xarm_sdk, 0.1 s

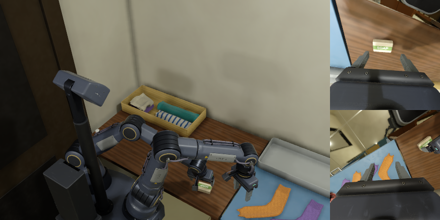R 265 -537 220, 1 0 -100, 42 91 0, 60. L 334 -312 76, 34 8 -94, -21 98 1, 92. Base. Camera -607 -828 1376, 62 47 -63, 57 -82 -5
right.set_servo_cartesian([264.5, -537.2, 220.4, 180.0, 0.3, 154.9])
right.set_gripper_position(466)
left.set_servo_cartesian([333.9, -311.8, 75.5, 179.5, 20.5, -168.1])
left.set_gripper_position(708)
base.move(0.0, 0.0, 0.0)

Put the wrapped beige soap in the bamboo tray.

right.set_servo_cartesian([264.5, -537.1, 220.3, 180.0, 0.3, 154.9])
left.set_servo_cartesian([329.1, -319.1, 69.9, 179.6, 20.5, -168.2])
